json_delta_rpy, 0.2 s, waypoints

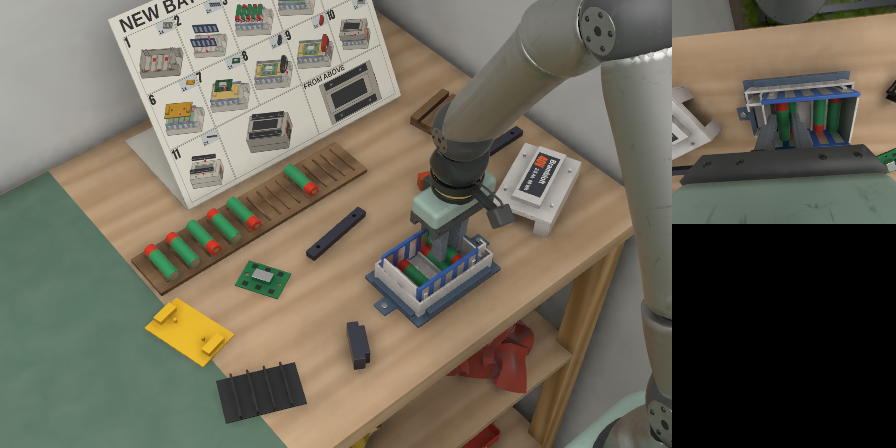R 460 -73 46, 1 0 -100, 0 100 0, 21. Base. Camera -104 582 1065, 51 -41 -75, -63 -78 0

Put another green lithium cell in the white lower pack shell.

{"arm": {"position": {"x": 0.0, "y": 0.1, "z": 0.1}, "rotation": {"roll": -0.1, "pitch": 0.4, "yaw": 0.3}}, "base": {"forward": 0.0, "left": -0.5, "turn_left": 0.0}}
